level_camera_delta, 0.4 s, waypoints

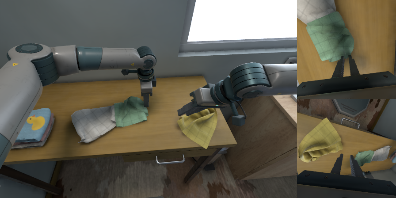R 142 466 337, -40 88 27, -91 -34 -23, 28. L -13 569 471, 0 100 0, -8 0 100, 18. Base. Head -5 49. Camera 1423, 0 75 66, 100 0 0

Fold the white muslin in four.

R500500500500500499500 L500502494499500500492 B500500500 E500500
